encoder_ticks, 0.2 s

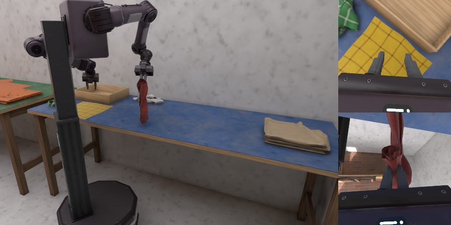R joints 102 -20 -135 81 -84 48 116, 324 -66 259, -42 -57 -71, 80 -60 0, 9. L joints -66 -2 14 135 29 -58 37, 130 422 155, 8 46 -88, 94 -32 -8, 43. Torso joints 907. Base. Camera -232 -1310 576, 48 81 -35, 86 -51 0
3211,1822,507,2967,1092,2593,3369,9,1293,2020,2208,3588,2373,1391,2471,43,907,0,0,2048

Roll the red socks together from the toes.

3214,1818,479,2964,1117,2602,3367,7,1293,2020,2209,3587,2373,1391,2471,43,908,0,0,2048
